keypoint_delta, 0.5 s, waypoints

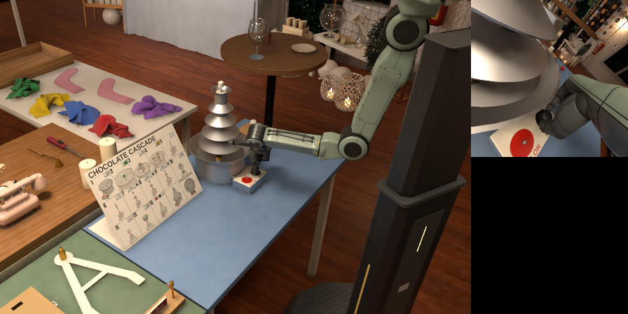R 115 1048 1470, -1 100 -1, 28 1 96, 13, tips 20 32 149, 21 74 151, 8 54 76, -14 52 67. Base. Camera 1113, 2 56 83, 100 -3 0

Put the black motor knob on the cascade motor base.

R500500500498500494502500506t500495500i499506500m500499500r500500501 B500500500
